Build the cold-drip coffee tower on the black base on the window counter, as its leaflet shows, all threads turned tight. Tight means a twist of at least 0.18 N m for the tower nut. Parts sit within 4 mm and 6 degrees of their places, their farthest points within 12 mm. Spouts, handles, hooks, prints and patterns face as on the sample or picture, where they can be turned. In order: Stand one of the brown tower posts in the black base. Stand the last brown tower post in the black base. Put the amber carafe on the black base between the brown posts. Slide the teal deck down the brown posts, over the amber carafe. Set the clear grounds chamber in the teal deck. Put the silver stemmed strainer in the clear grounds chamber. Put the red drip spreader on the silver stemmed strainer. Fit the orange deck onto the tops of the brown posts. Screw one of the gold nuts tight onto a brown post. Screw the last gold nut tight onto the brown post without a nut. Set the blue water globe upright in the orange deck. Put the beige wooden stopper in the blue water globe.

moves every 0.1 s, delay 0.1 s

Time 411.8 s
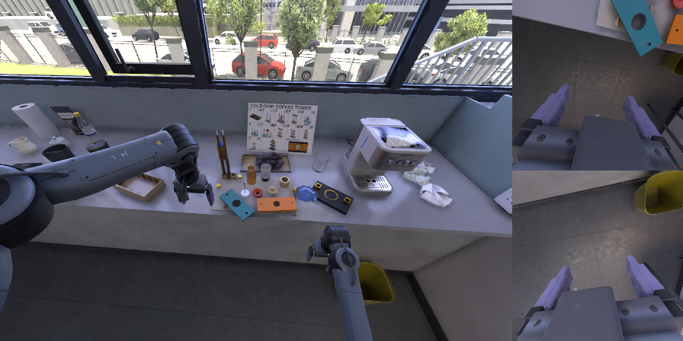C544 R570700321500600500600500495094e563653231 L444636348500600500600500495094e415548282 E504544

hold
B500500498
B501501493
B502502486
B503503479
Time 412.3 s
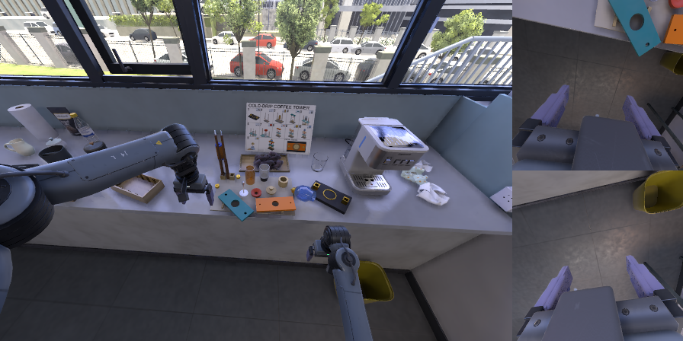C544 R571700320500600500600500494094e563653230 L446636349500600500600500494094e415548283 E504544

B504504472
B505504465
B506505459
B507506453
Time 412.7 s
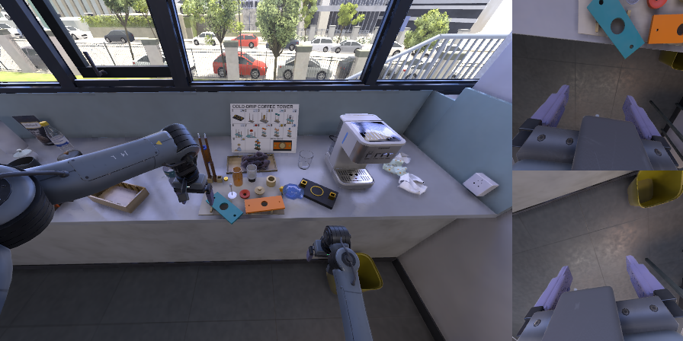C544 R572697318500600500600500491094e562650228 L448632350500600500600500491094e416545285 E504544

B508507447
B508507442
B509508438
B510508433
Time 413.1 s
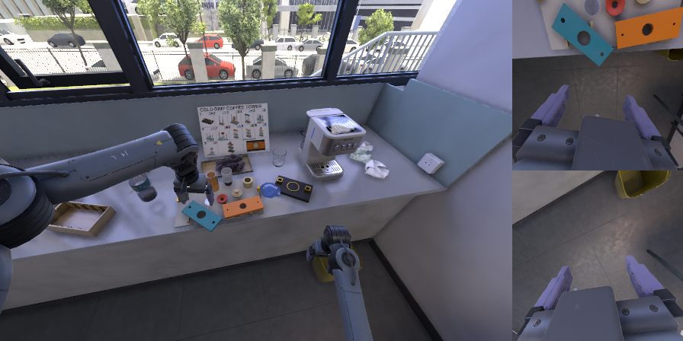C544 R577699315500600500599500488094e564653226 L454635350500600500599500489094e420548286 E504544

B510509429
B510509426
B511509424
B512510422
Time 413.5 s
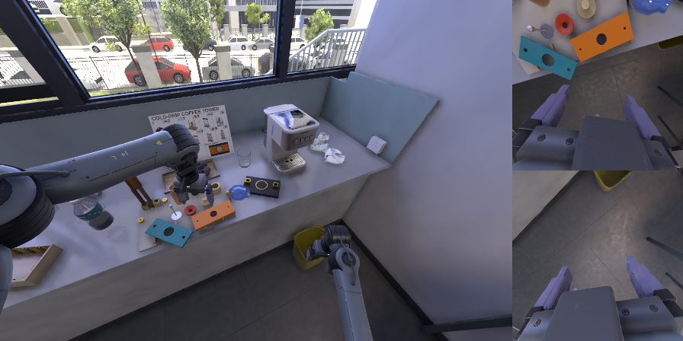C544 R577698315500600500599500488094e564651226 L454633351500600500599500488094e420546287 E504544

B512510419
B512510418
B512510418
B512510419
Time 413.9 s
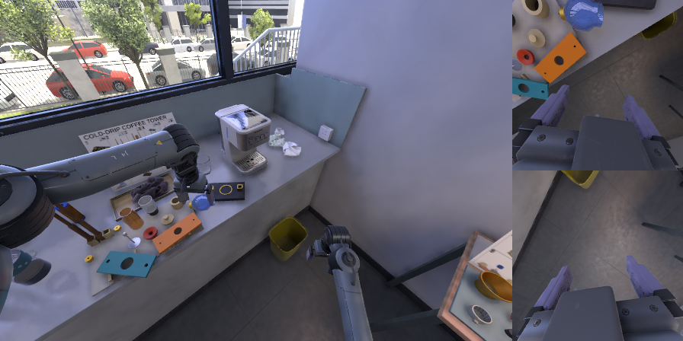C544 R575699313500600500599500487094e562653224 L453635350500600500599500488094e418547286 E504544

B512510420
B511510421
B511509423
B511509426
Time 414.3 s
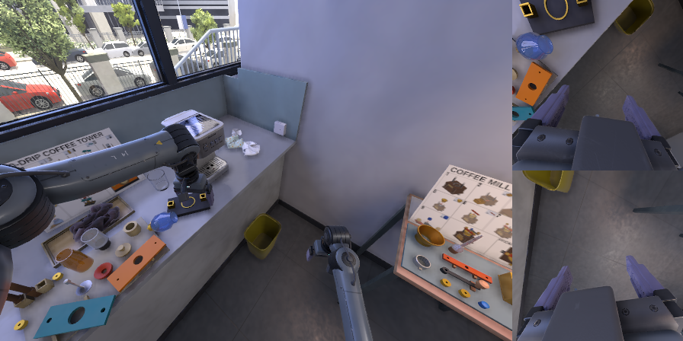C544 R577699315500600500599500487094e563653226 L455635352500600500599500487094e420548289 E504544

B511509429
B510508433
B509508437
B508507441
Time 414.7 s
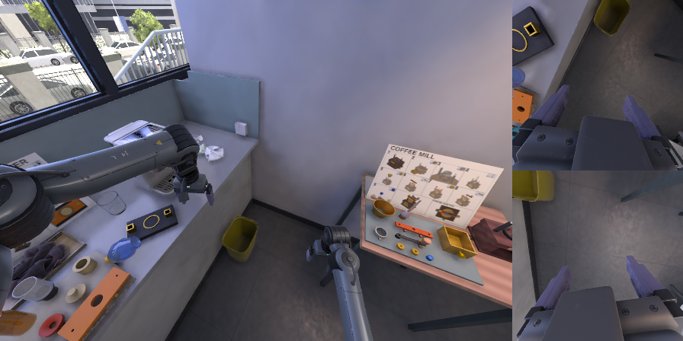C544 R574700317500600500599500488094e561654227 L451636352500600500599500489094e417548288 E504544

B507507447
B507506453
B506505459
B505504464
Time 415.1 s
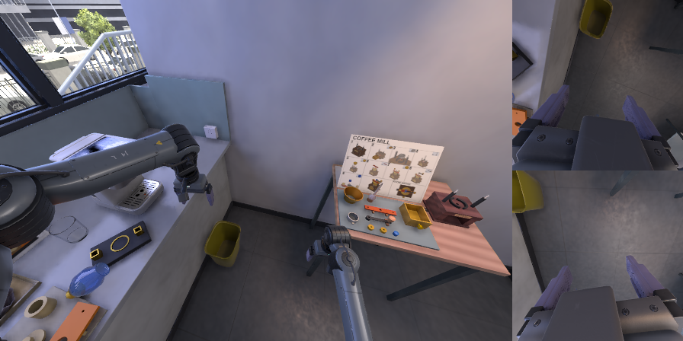C544 R573695316500600500600500491094e563648226 L449630347500600500600500491094e417543283 E504544

B504504471
B503503478
B502502485
B501501492
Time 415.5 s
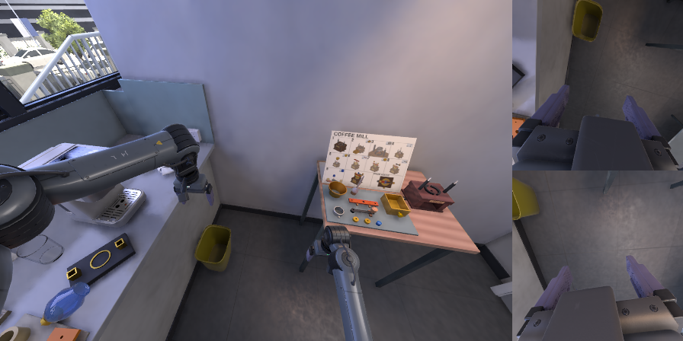C543 R569698318500600500600500492094e559651229 L445633349500600500600500492094e413546284 E504544

hold
hold
hold
R500505500e500505500 L500505500e500505500
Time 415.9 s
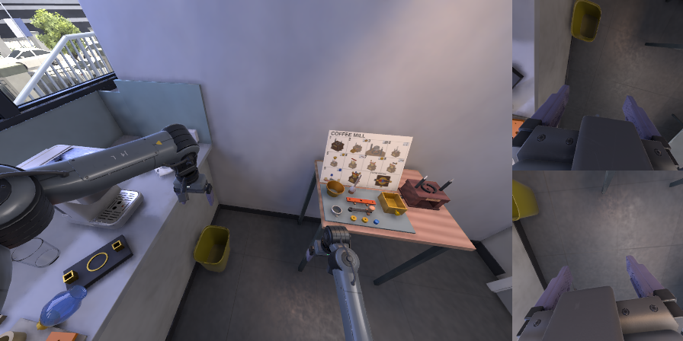C543 R571697320500600500600500494094e563651231 L446633349500600500600500494094e416545283 E504544

R500512500e500512500 L500512500e500512500
R500518499e500518500 L500518499e500518500
R500519500e500520500 L500519500e500519500
R500514500e500516500 L500515500e501515500
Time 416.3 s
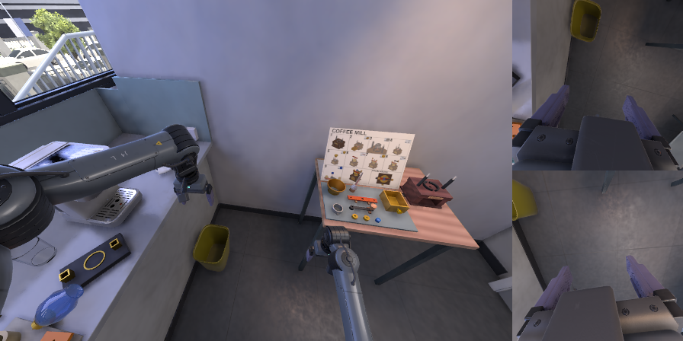C543 R568701316500600500600500494094e560654226 L443637344500600500600500494094e412549279 E504544

R500506500 Le500507500
hold
hold
hold
